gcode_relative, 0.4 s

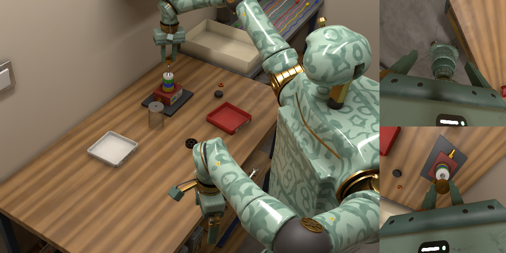R 341 -697 199, 1 1 -100, 100 7 1, 29. L 399 101 237, 0 0 -100, 0 -100 0, 110. Base. Camera 628 762 1118, -20 -74 -64, -97 22 4

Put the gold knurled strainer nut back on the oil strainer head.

T1 G91 G1 X1.3 Y0.5 Z-5.8 A0.0 B0.0 C0.0 S17.2
